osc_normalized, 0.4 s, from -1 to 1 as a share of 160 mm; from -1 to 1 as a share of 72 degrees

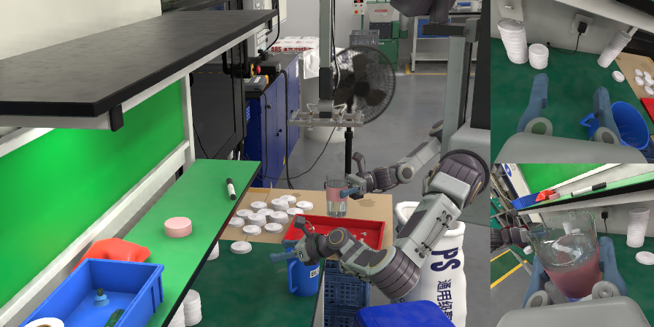R 443 -37 265, 50 86 0, 86 -50 0, 70. L 450 285 205, 94 8 -33, 9 -99 4, 64. Base. Camera -237 1458 937, 53 -78 -33, -84 -55 -4

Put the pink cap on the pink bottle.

[0.000, 0.000, 0.000, 0.000, 0.000, 0.000, 0.11, 0.240, 0.352, 0.379, -0.019, 0.135, 0.063, -0.99, 0.000, 0.000, 0.000]
